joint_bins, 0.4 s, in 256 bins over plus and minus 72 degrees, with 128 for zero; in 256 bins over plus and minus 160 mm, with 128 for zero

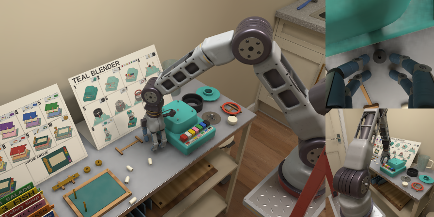R joints -30 35 101 0 44 -134, 801 284 22, 0 0 -100, -96 27 0, 37, tips 18 -26 146, 18 26 147, -18 26 146, -18 -26 146. Torso joints 314. Base. Camera 139 881 924, 56 -54 -63, -68 -73 2

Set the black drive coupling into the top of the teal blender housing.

128 128 128 128 127 128 71 128 129 128 128 127 128 128 126 128 128 129 128 128 128 128 128
